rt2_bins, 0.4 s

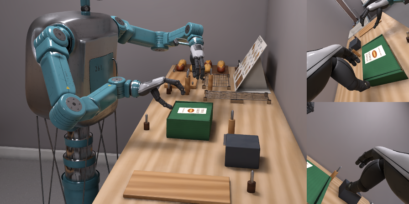R 475 -69 169, 77 17 -61, 60 13 79, 60, tips 15 10 125, 22 85 126, 4 84 125. L 468 233 195, 7 -12 -99, -51 85 -14, 60, tips 15 -9 124, 21 -84 125, 4 -84 125. Base. Camera 958 -1477 593, -36 89 -28, 93 38 0

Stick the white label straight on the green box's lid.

0 128 128 128 128 128 128 95 128 128 128 128 128 128 128 128 128 129 132 130 127 128 128 95 128 128 128 128 128 128 128 128 128 128 128 128
